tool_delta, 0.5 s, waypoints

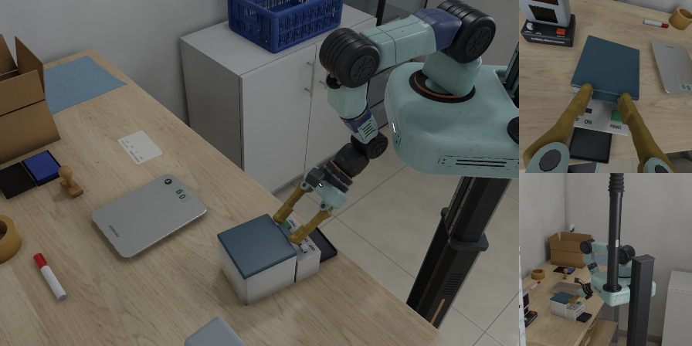R 62 685 582, -65 67 -36, -48 0 88, 43. Camera 796, 0 68 73, 100 -1 0

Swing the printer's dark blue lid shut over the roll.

R505499497499499500512
